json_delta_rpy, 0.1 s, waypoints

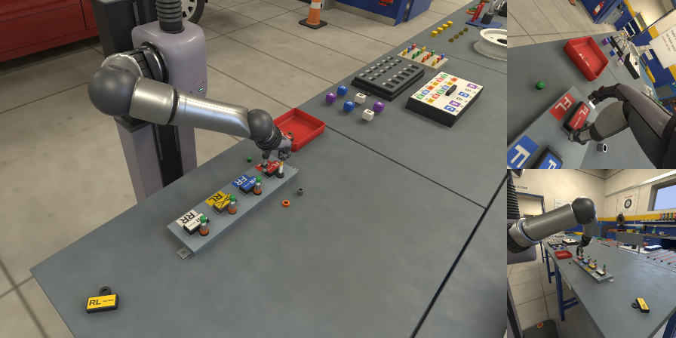R 424 23 902, -1 0 -100, -2 100 0, 64, tips 13 1 105, 20 77 106, 6 77 105, -9 34 55. Base. Camera 852 -548 1524, -49 55 -68, 72 69 4

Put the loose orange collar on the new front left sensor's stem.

{"arm": {"position": {"x": -0.3, "y": -0.5, "z": 15.9}, "rotation": {"roll": 0.1, "pitch": 0.0, "yaw": 0.3}, "grip": 0.53, "thumb": {"thumb_x": 0.0, "thumb_y": 11.0, "thumb_z": 0.0}, "index": {"index_x": 0.0, "index_y": -11.0, "index_z": 0.0}, "middle": {"middle_x": -0.6, "middle_y": -12.3, "middle_z": 0.6}, "ring": {"ring_x": 0.0, "ring_y": 0.1, "ring_z": 0.3}}, "base": {"forward": -0.1, "left": -0.1, "turn_left": 0.0}}
